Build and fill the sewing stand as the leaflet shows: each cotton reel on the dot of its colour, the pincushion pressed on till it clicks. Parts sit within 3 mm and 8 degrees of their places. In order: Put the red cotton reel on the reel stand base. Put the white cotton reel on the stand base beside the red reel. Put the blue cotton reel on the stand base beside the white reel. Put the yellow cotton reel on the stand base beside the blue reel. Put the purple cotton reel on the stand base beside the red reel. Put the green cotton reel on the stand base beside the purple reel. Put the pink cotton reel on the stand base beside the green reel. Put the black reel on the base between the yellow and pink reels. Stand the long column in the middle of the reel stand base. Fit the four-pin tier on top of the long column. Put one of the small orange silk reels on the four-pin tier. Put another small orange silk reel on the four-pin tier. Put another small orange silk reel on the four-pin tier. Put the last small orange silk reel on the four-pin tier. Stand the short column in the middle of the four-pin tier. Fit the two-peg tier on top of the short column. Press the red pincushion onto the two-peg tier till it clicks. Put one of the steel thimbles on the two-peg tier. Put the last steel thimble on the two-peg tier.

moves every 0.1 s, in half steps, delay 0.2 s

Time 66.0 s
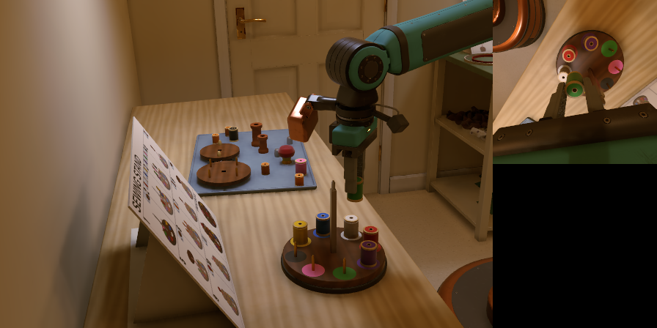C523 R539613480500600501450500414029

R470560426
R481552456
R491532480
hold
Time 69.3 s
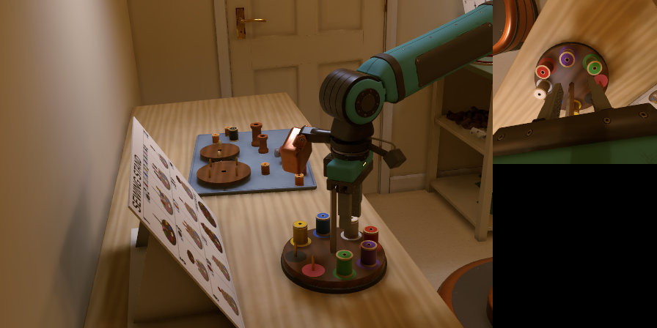C523 R536621471500600500452500412042

R527492633502490499500
R519498635502492499500
R513502636502492499500
R507506637503492501500
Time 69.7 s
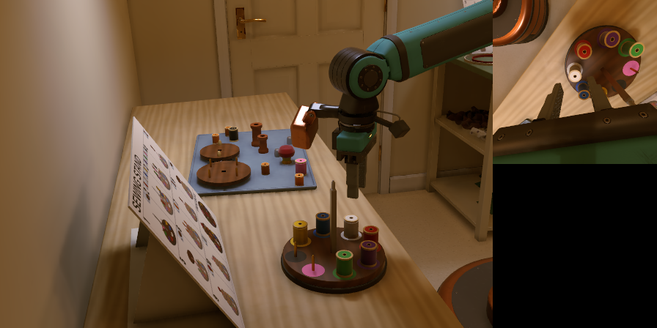C523 R543618494500600499456499410042

R501508638503492501500
R494512637501492502500
R486516636500492500500
R478518634503490501500
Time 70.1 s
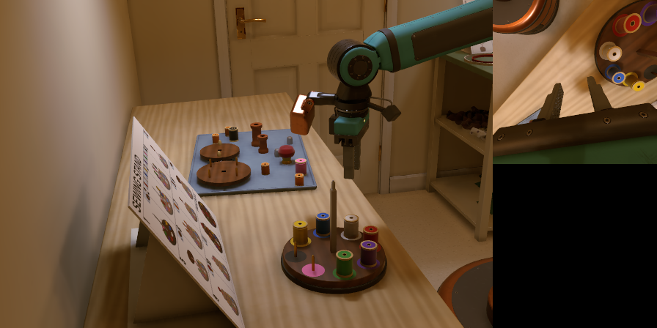C523 R544619517500600500461500408042

R473520632503490501500
R465522630503492501500
R460524630503492501500
R452526627503492501500
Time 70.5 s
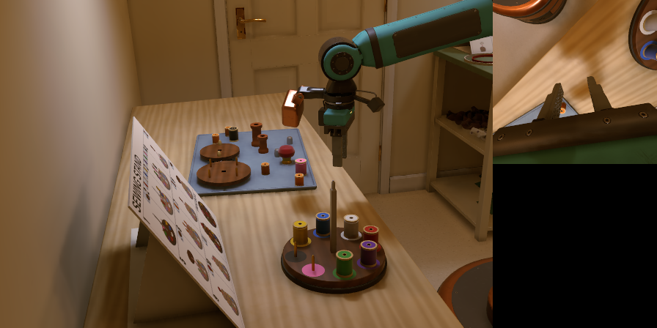C523 R541622540500600499466499406042

R448528623503492501500
R440530618500492500500
R439534607
R447532584503496501500
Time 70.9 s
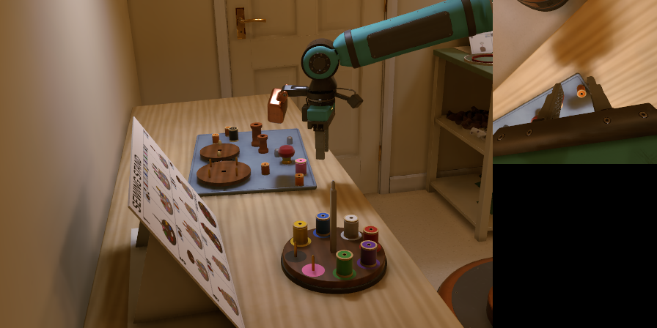C523 R533627562500600500470500404042

R463528558503498501500
R479516529
hold
hold
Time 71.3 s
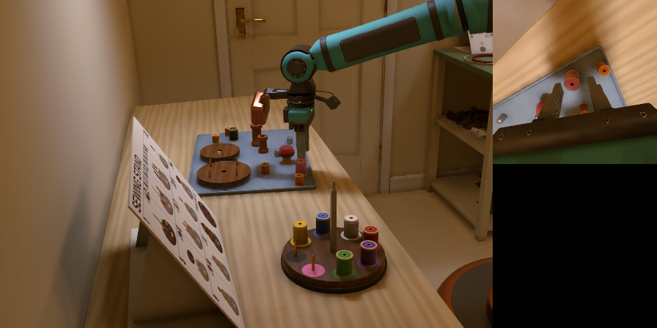C523 R523632578500600500473500404042

hold
R502500499
R504510498
R504520500
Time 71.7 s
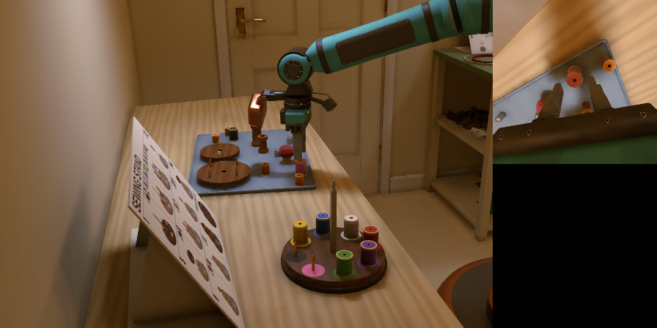C523 R522634579500600500473500404042

R504530500
R503532501
R502528499
R504520498
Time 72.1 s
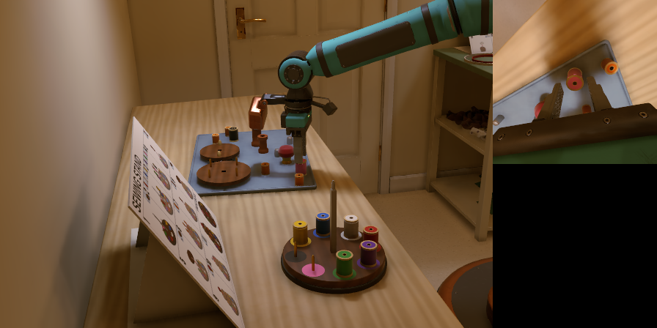C523 R522637579500600500473500404042

R504510498
R502504499501500502482
hold
hold
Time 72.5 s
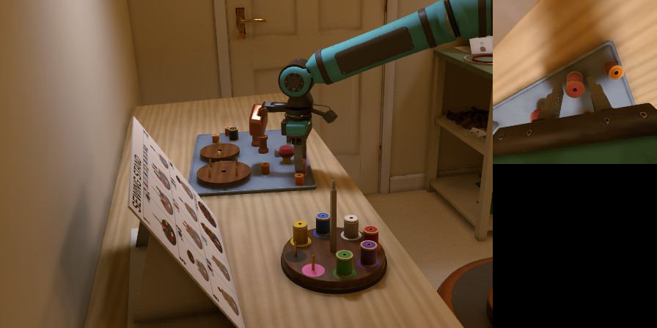C523 R523641579500600500473500404042

hold
R502492499
R503474496500500500493
R501454486500498500504
R501438454
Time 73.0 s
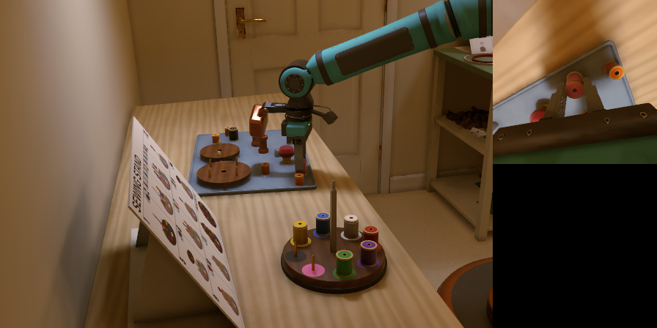C523 R522642579500600500473500404029

R499434421500496500500
R497440393500494500500
R497452379500492500500
R496466373498490501500
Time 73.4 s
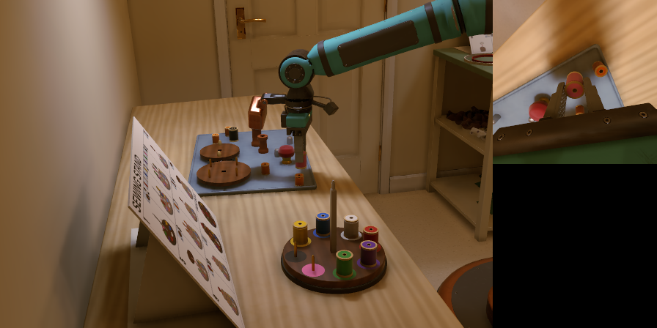C523 R522633573500600501475501403029

R497472370497490499500
R499476369497490499500
R498482368497492499500
R498486368498492501500
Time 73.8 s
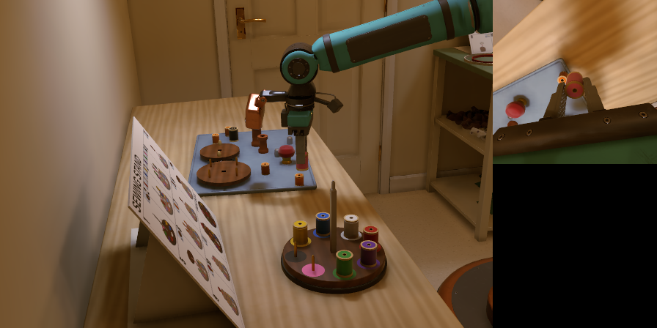C523 R521626552500600501480501402029

R495488367498492501500
R495490367498490501500
R495492367500490500500
R497494366500490500500
